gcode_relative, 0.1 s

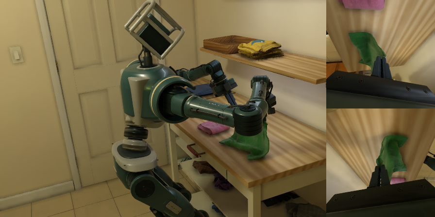R 442 -221 954, 29 33 -90, -95 -1 -31, 4. L 441 7 955, 29 -38 -88, 95 -1 32, 3. Base. Camera -376 -1358 1524, 30 89 -33, 93 -35 -9

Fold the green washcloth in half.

T1 G91 G1 X7.8 Y-0.1 Z-3.7 A0.0 B-0.6 C0.0 S0.0
T2 G91 G1 X8.0 Y0.3 Z-3.7 A0.0 B-0.6 C-0.1 S0.0
